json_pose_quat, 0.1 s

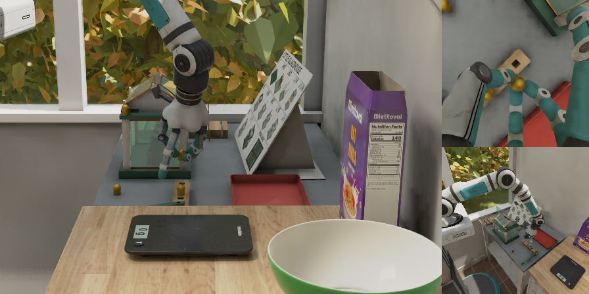R 595 -99 102, -15 30 -94, 99 0 -15, 13, tips 0 -14 145, 89 -28 145, 10 13 146, -7 10 145, -89 -29 145. Base. Camera 809 -1714 594, -7 96 -28, 100 8 1
{"arm": {"position": [0.595, -0.099, 0.102], "rotation": [0.162, -0.703, -0.690, -0.055], "gripper": 0.013, "thumb": [0.000, -0.014, 0.145], "index": [0.089, -0.028, 0.145], "middle": [0.010, 0.013, 0.146], "ring": [-0.007, 0.010, 0.145], "little": [-0.089, -0.029, 0.145]}, "base": [0.000, 0.000, 0.000]}

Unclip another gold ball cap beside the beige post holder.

{"arm": {"position": [0.595, -0.108, 0.065], "rotation": [0.155, -0.704, -0.691, -0.054], "gripper": 0.000, "thumb": [0.001, 0.003, 0.134], "index": [0.089, -0.029, 0.145], "middle": [-0.001, -0.003, 0.134], "ring": [-0.001, 0.003, 0.141]}}
